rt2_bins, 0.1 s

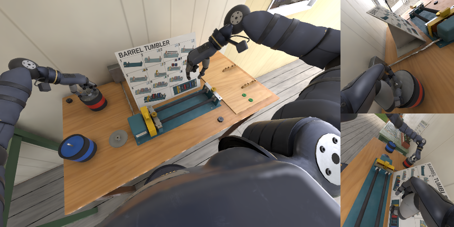R 431 -300 1041, 0 0 -100, 28 96 0, 17, tips 15 24 125, 16 69 126, 7 43 74, -9 40 66, -21 39 59. L 658 183 929, -1 0 -100, -26 97 0, 11, tips 17 -28 107, 18 -63 108, 7 -45 62, -10 -42 56, -22 -42 51. Base. Camera 111 -29 1386, 47 -22 -85, -43 -90 0

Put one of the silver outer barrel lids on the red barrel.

0 128 128 128 128 128 128 208 128 128 128 128 128 128 128 128 128 128 128 128 128 128 128 128 128 128 128 128 128 219 128 130 128 128 127 128 128 128 128 128 128 128 128 128 128 128 128 128
